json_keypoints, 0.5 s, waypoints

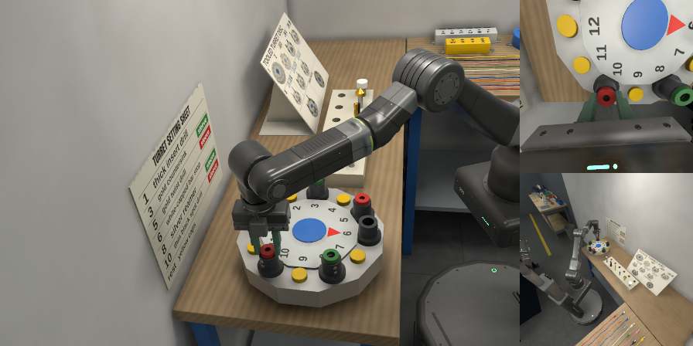R 749 175 136, 0 0 -100, -95 31 0, 32. Base. Camera 781 919 895, -5 -80 -60, -98 16 -13
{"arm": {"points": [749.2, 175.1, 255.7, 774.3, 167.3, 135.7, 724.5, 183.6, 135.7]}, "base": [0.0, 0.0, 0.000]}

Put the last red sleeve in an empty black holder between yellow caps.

{"arm": {"points": [749.6, 175.4, 255.1, 781.2, 165.3, 135.0, 717.4, 186.2, 135.2]}}
